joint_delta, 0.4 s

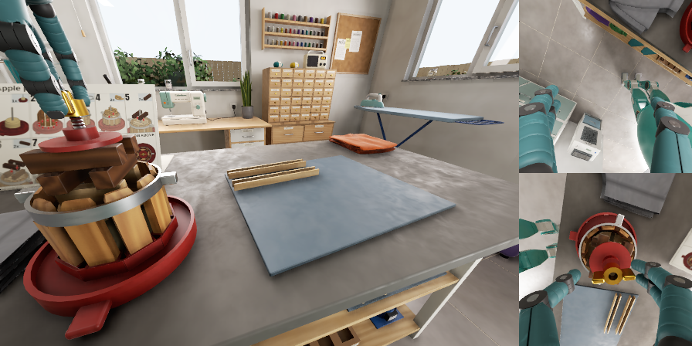R joints 115 41 -91 83 112 -82 69, 488 -39 1062, 3 0 -100, 99 -10 3, 75, tips 0 -44 145, 12 44 146, -12 52 146. L joints 103 112 -63 120 -58 108 -52, 275 392 1181, 0 0 -100, 0 -100 0, 126, tips 0 75 145, 12 -74 147, -12 -74 147. Torso joints 484. Base. Head -42 26. Camera 176 -62 1071, 67 -61 -44, -67 -74 0

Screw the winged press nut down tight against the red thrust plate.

R495414512352510458424498t500500500i500501500m500493500 L500499500500500500500500 B500500500 E500500
